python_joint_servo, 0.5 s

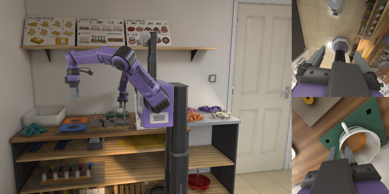R joints 146 60 -65 59 32 -67 -132, 181 -804 923, 0 0 -100, 91 -41 0, 30. L joints 145 19 51 84 -5 -104 77, 499 98 1207, 0 0 -100, 0 -100 0, 94. Torso joints 779. Base. Camera 320 1323 1417, -17 -97 -17, -99 17 0
right.servo_j([2.553, 1.039, -1.136, 1.037, 0.558, -1.162, -2.312])
right.gripper.move(0.030)
left.servo_j([2.537, 0.330, 0.888, 1.464, -0.087, -1.816, 1.341])
left.gripper.move(0.094)
torso.move(0.779)
base.move(0.000, 0.000, 0.000)

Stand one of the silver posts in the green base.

right.servo_j([2.599, 0.987, -1.184, 1.070, 0.574, -1.192, -2.307])
left.servo_j([2.537, 0.331, 0.887, 1.465, -0.088, -1.816, 1.340])
